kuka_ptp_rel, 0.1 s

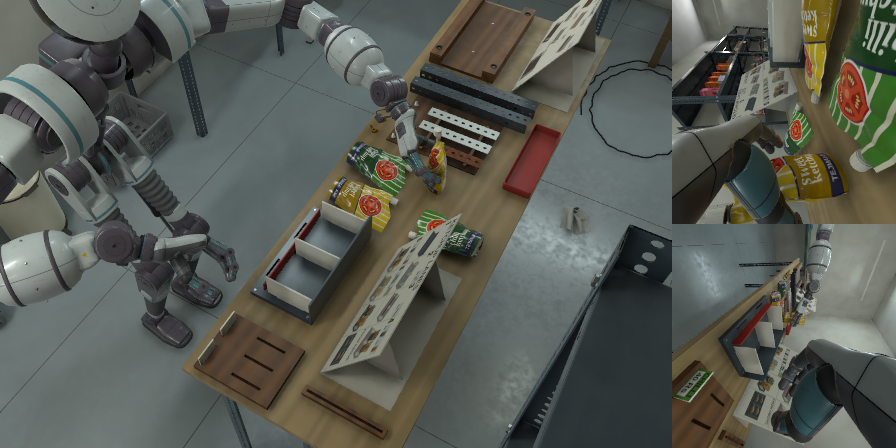R joints 21 82 -8 143 37 -33 -25, 578 -265 197, 84 -14 -52, 17 98 1, 34, tips 21 31 153, 30 85 154, 5 85 154. L joints 61 67 -48 97 88 -17 -82, 828 413 78, 83 16 -54, -25 96 -11, 119, tips 21 14 151, 30 -130 153, 6 -130 154. Torso joints 474. Base. Camera 1216 -812 1499, -30 51 -81, 87 50 -1

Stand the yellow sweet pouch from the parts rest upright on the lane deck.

R: PTP_REL {A1 -0.07, A2 0.00, A3 0.02, A4 -0.01, A5 -0.04, A6 0.03, A7 0.02}
L: PTP_REL {A1 -0.68, A2 -0.82, A3 1.52, A4 0.78, A5 -8.07, A6 -2.56, A7 8.82}
